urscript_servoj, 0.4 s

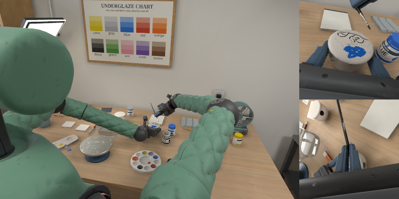R joints 94 11 -118 55 -25 45 144, 1019 119 869, 6 71 -71, 78 -47 -41, 4. L joints 82 33 -110 95 -1 -60 -73, 969 115 793, 94 0 -33, 0 -100 0, 77. Torso joints 608. Base. Camera -60 -326 1501, 83 39 -40, 43 -90 2
servoj([1.6427, 0.1834, -2.0527, 0.9549, -0.4416, 0.7826, 2.5148]) # right
rq_move(245) # right
servoj([1.4302, 0.5757, -1.9247, 1.6496, -0.0106, -1.0459, -1.2733]) # left
rq_move(76) # left
set_torso([0.608])
set_base([0.000, 0.000, 0.0000])

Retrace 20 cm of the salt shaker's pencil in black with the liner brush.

servoj([1.6271, 0.1763, -2.0581, 0.9461, -0.4440, 0.7692, 2.5174]) # right
rq_move(255) # right
servoj([1.4284, 0.5753, -1.9255, 1.6467, -0.0055, -1.0386, -1.2731]) # left
rq_move(99) # left
set_base([0.000, 0.000, 0.0014])
